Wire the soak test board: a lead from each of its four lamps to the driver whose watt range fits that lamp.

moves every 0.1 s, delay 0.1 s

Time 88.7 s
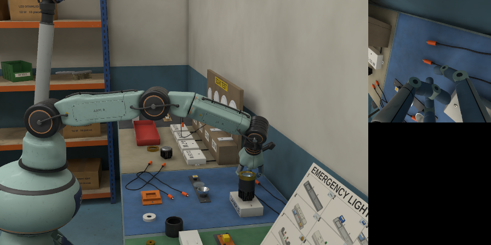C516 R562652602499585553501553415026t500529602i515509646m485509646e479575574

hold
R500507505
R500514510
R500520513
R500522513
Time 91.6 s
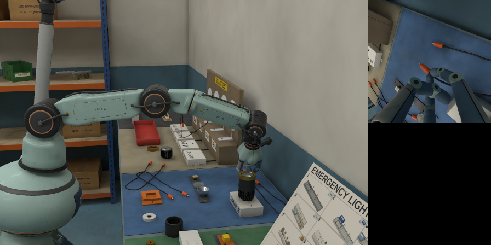C516 R561643606496590542514543411016t500529602i508505646m492505647e478568581

R488455532478474492500t500500499i488497495m514497494
R486467544478474490500
R485477551479474487500
R485484552481474485500
R486490550483474483500
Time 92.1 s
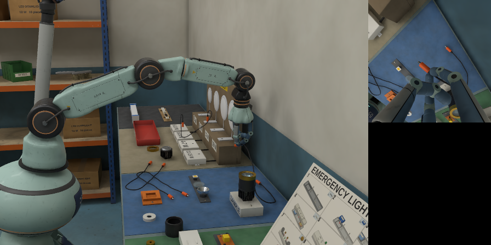C516 R554624626504600503561500421014t500529601i508504647m494503647e466547603

R486492550484474481500
R485492552486474479500
R486493551489475478500
R486494553492474477500
R485495555494475477500
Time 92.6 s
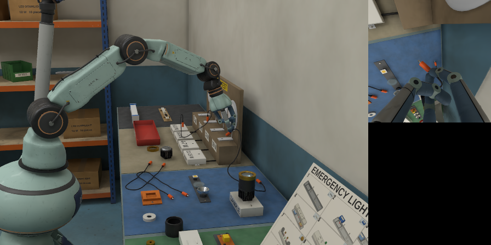C516 R547620653545589490581455463012t500529601i507504646m495503647e449531616

R487498552497478479500
R490502549499481482500
R495511548500484484500
R499520545501486487500
R505527533501491492500
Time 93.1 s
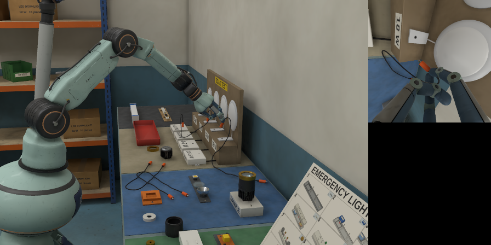C516 R542621682573568509568427493012t500529601i507504646m495503647e444533626

R509527517
R507517506
R503505501500500499500
hold
hold
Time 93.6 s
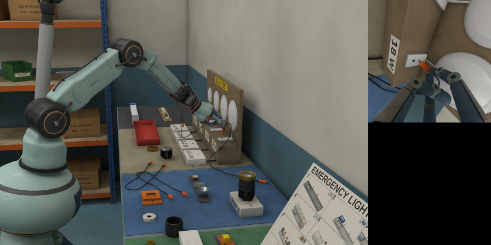C516 R544630689576564513565424496012t500529601i507504646m495503647e447539630

hold
hold
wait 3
R499501499498498496500
R498502499495497491500
R497503499493496489500
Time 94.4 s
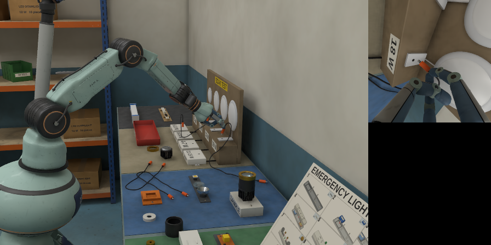C516 R544630689578561513562421499012t500529601i507504646m495503647e447540630

R497503500493495488500
R497503499493495487500
R497503499494495487500
R496503499495495488500
R496503499496496491500
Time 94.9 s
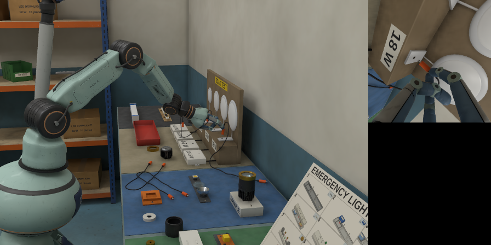C516 R543631688589543515542410514012t500529601i507504646m495503647e447542633

R498502499498498494500
R499501499499499498500
hold
hold
R501503500
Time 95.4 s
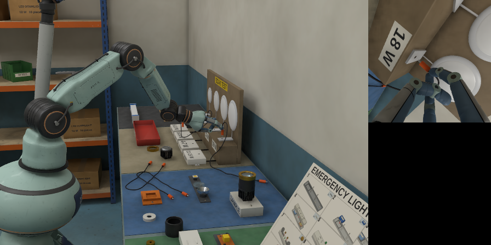C516 R542632688591538516535408518012t500529601i507504646m495503647e447543633

R501506500
R501507500
R500506500
R500505500500500499500
R499503500
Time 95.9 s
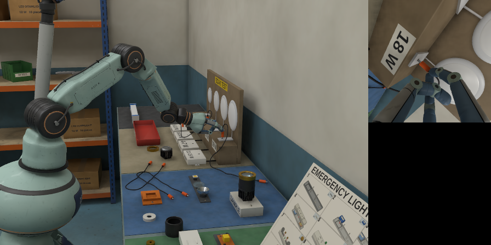C516 R542635688591537516535408518012t500529601i507504646m495503647e448545634

R499503500499500499500
Rt500500501
hold
R500502500500500501500
hold
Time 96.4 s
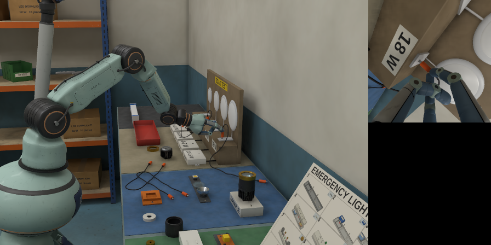C516 R542635688592536516533408519013t500529602i507505647m495504647e448546634

Ri490496494
hold
R500504500
R499506501
R499507501
R499508501
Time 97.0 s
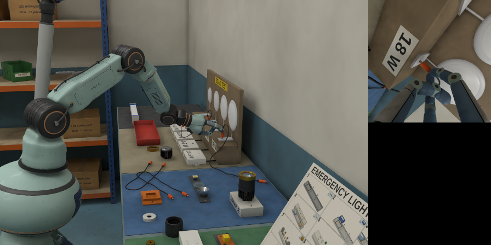C516 R542636688592536516533408518014t500529602i507506647m495505647e448547635

R499507500
hold
hold
R499507500
R498509500
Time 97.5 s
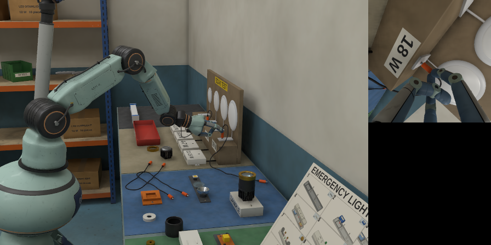C516 R542637688592536516533407518016t500529602i507508647m495507648e448547635

R498511500
R498512500
R498512500
R499512499t500499499
R500511499
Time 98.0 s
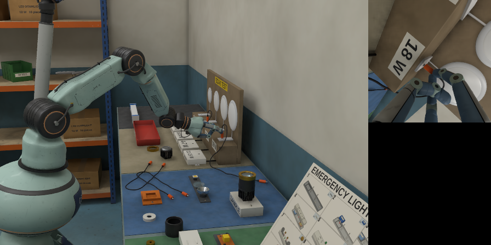C516 R541639688592535517532407518021t500529602i508512648m495511648e449549636

R500510499m511489492
Rt500500501i489487493
hold
hold
hold
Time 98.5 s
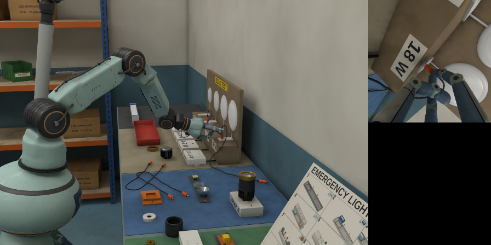C516 R540640688592535517532407518020t500528602i507512648m494511648e449549636

R502500499
R503493499
R503492499
R502494500t500500499
R501496500i489497494m511499494
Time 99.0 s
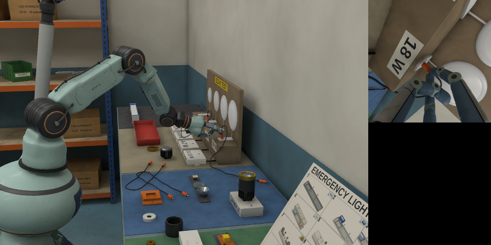C516 R542637688592537516534408519012t500528602i508503647m495503646e448547635

Ri489500495
Rt500500501m511501495
hold
Ri506504500m492505501
Ri509505500m491505500
Ri509505499m490505500
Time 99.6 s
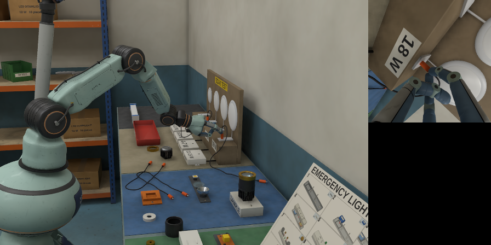C516 R542636688592537516534408519014t500528602i509503646m493504646e448546635

Rt500500499i509505500m491505501
R500501500t500500498i502503500m496503501
Ri499502501m499502501
Rm501500500
Rt500500501
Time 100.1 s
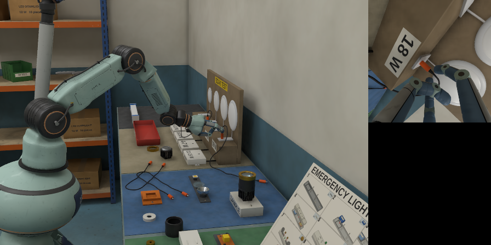C516 R542637688592537516534408519027t500528601i516509646m484509647e448546635

hold
Rt500500502
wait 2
R490490498
R478479496499500500500
R467470494492499500500
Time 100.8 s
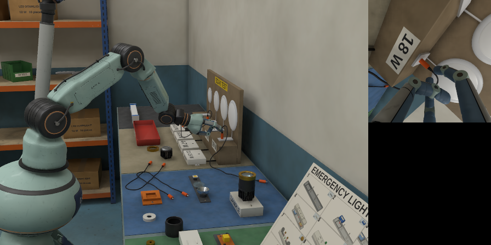C516 R537632687592537516534408519026t500528603i515509646m485509647e445541633

R463466491483497500500
R478473480475496500500
R497482467468495501500
R511491464467494503500
R516495467467493504500
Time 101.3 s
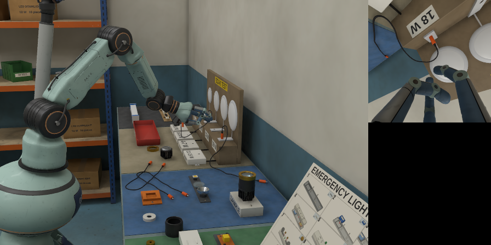C516 R530620674590543505531428562026t500528603i515509646m485509647e438527625

R518497471468492504500
R519498472468492505500
R518499474469491506500
R518499475470490507500
R518500476471489508500
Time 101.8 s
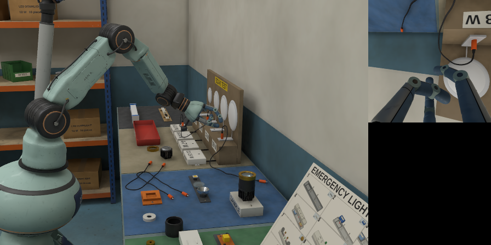C516 R539619659586551493521478595026t500528603i515509646m485509647e442526620

R517500477473489508500
R517500477473488508500
R517500476473487509500
R517501476474487510500
R517503477475486510500
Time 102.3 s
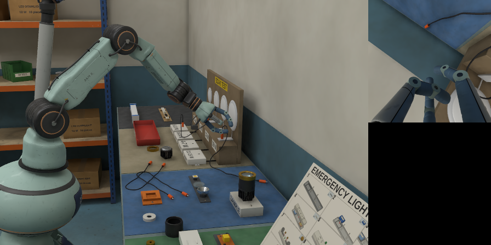C516 R549620646579559484498529596026t500528603i515509646m485509647e446527615

R517505477476485510500
R518506477476485510500
R519510476476484511500
R519515475476482511500
R519523477476481511500
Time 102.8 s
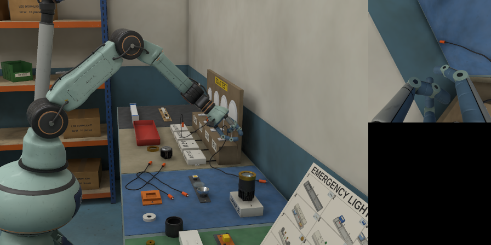C516 R559625633573565479463563568026t500528603i515509646m485509647e452531611

R518532479476480512500
R517544485476479513500
R514551491479480511500
R509548495487487507500
R506537497495495502500
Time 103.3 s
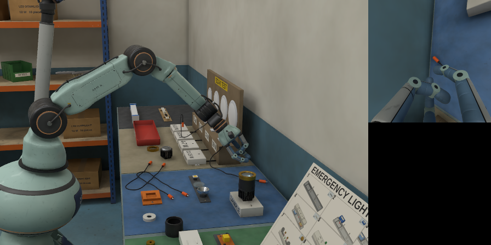C516 R567648625566571476433570524026t500528603i515509646m485509647e464548611

R503519499
hold
hold
hold
hold
hold
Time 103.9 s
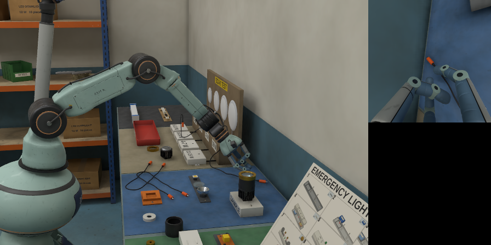C516 R567653625567570477434571523026t500528603i515509646m485509647e465551612

R506506499500501500500
R513512497500503500500
R518516496500505500500
R519519495500505500500
R515519496500504500500
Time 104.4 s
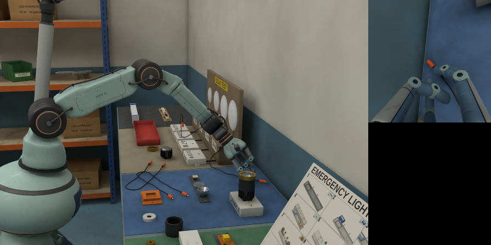C516 R573659624565571473435571527026t500528603i515509646m485509647e469563613

R509518497
R504514498
R501509500
Rm500501501
Ri500504502m499504502
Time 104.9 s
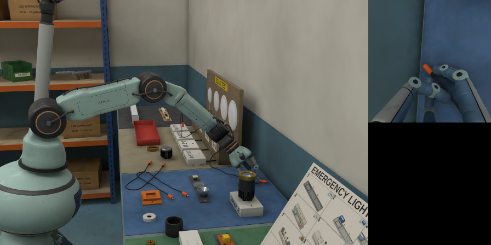C516 R576665623565571471435571529024t500528603i515506645m485506646e471569613

Ri499507503m499507503
Ri499510504m498510503
Ri490502501m510501500
Ri482496493m518495493
Ri483497493
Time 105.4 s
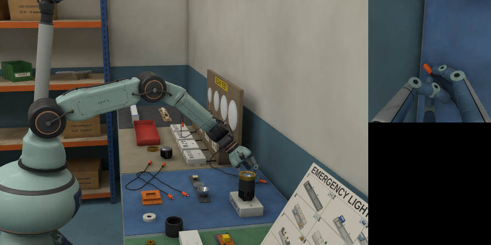C516 R576665623565571471436571529016t500528603i509504647m491505646e471569613

Ri490501496m509499496
Ri491504497m508502497
hold
Rt500500499i491504498
hold
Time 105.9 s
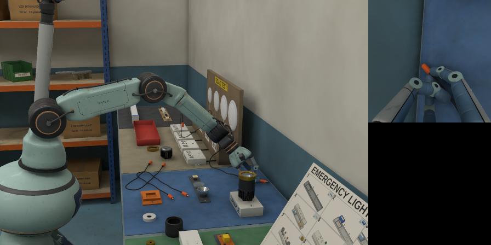C516 R576665623565571471435571529015t500528603i509504646m492504646e471570613

hold
hold
R497488502
R493473506501501501500
R483458514502505503500i490501496
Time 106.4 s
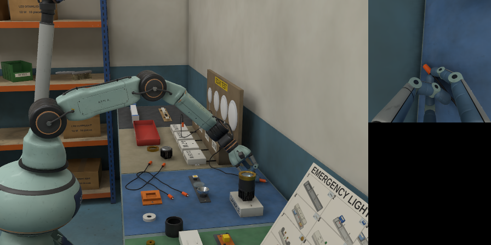C516 R575660624564571471435570529017t500528602i508507647m491507646e470564613

R474451522503509506500t500500501i488498495
R468449527505514510500i486497494
R465451529507518512500i485497493
R460454530509520513500t500500499i485497493
R456460530511522513500t500500498m510498495
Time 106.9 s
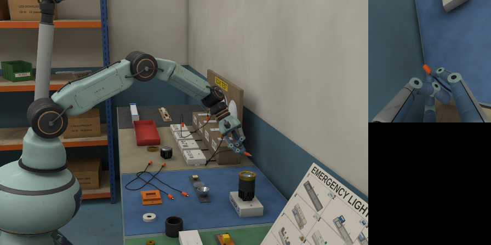C516 R557634637542584465436555554017t500528602i506506647m490507647e461548618

R451468531513524513500
R447475531515525513500
R445482534517527513500
R447489537518528512500
R452494544520529509500
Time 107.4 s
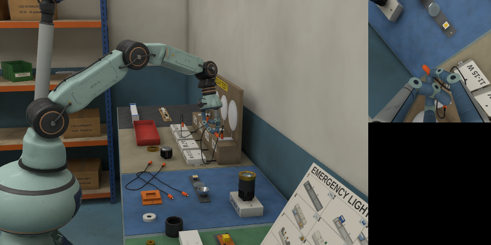C516 R528622655509597479463522590016t500528601i506505647m490506647e453539620

R459498550521529507500
R464501556523530505500
R469504559523530503500
R473506559522529500500
R476508561522529497500
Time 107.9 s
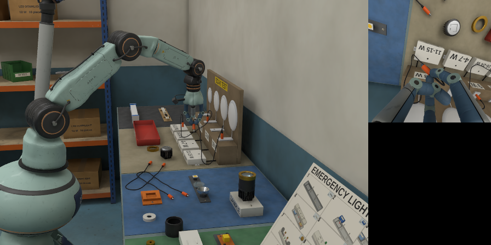C516 R509623686502598517515483597016t500528601i505505647m489506647e446531622

R479508563521528495500
R481508562520527494500
R485508555517523493500
R488508549514519493500
R491507541510515494500
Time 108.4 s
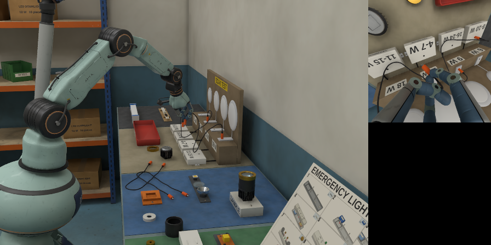C516 R500627717526587541550451571016t500528601i505505647m489506647e438530631

R494506537508513494500
R497505534507511495500
R499505534507510495500
R501508536507511494500
R503513539506511493500
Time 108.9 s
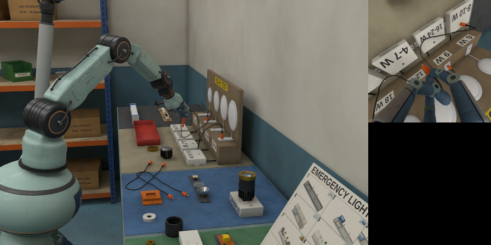C516 R499631736544578544558438552016t500528601i505505647m489506647e434539642

R506523545506513493500
R508533546506513493500
R508536536504508495500
R506531522502503497500
R504516509
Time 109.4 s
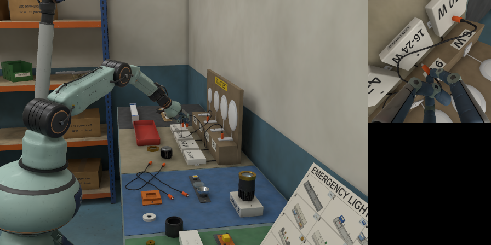C516 R503646756558570541560429538016t500528601i505505647m489506647e432567658

R502506502501500499500
hold
hold
R500500500
R500503500
R500508500
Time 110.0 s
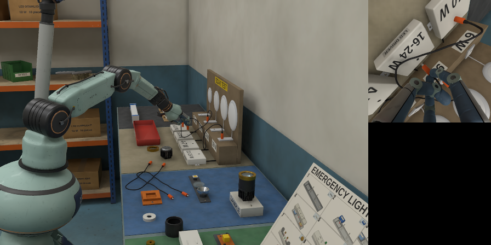C516 R503647757559570542559428537016t500528601i505505647m489506647e432569658

R500510500
R500508501
R500506501
R500505500
R500505500499499500500
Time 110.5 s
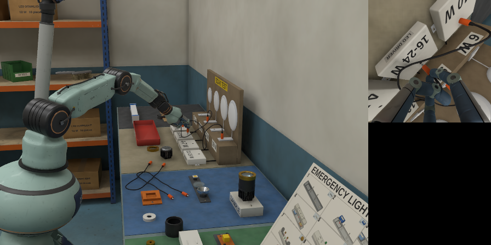C516 R503652757558570542559428537016t500528601i505505647m489506647e432573659

R499504500498498500500
R499504500497498500500
hold
R500503500499499500500
hold
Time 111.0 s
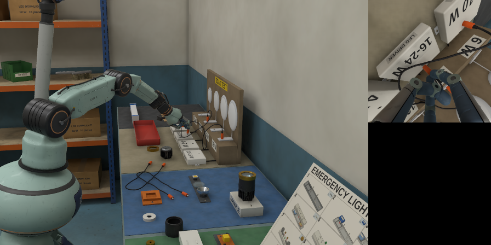C516 R503653757558571541558429540016t500528601i504507647m490507647e432574659

hold
hold
R499504499
R498506498
R498508498
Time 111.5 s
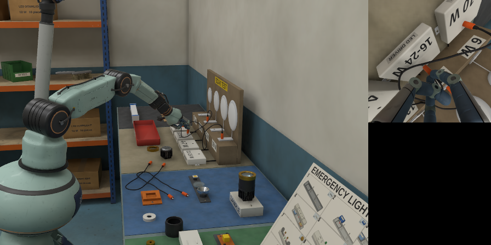C516 R503653757558570542557429541018t500528601i503508647m490508647e432573659

R498509498t500500502
R498510498
R498511498t500500499i490493494m511494494
R498512498
R498512498t500500499i490491494m512492494
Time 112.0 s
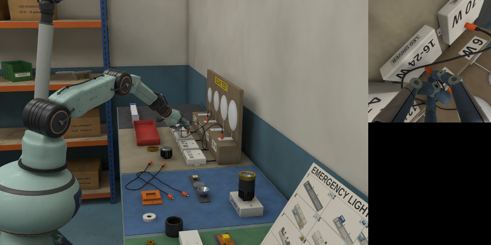C516 R502654756558570542557428540022t500528601i503512647m488512648e432573659

R499512498i490490493m512491493
hold
hold
R498511499
R497511498
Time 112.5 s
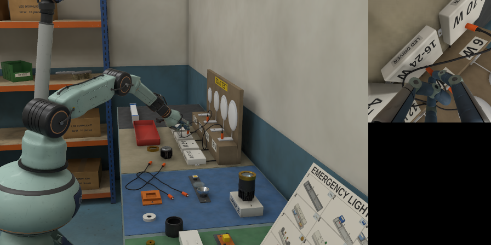C516 R502655756559569542557428540024t500528601i504513647m488514648e432573659

R497511498
hold
hold
hold
R499512498
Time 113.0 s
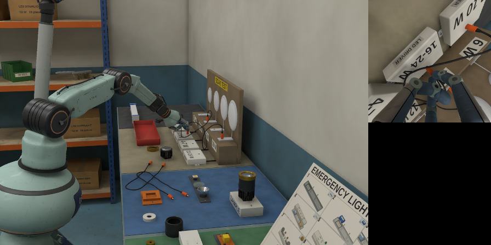C516 R501655756559569542557428540024t500528601i504513647m488514648e432572659

R498514498
hold
hold
hold
hold
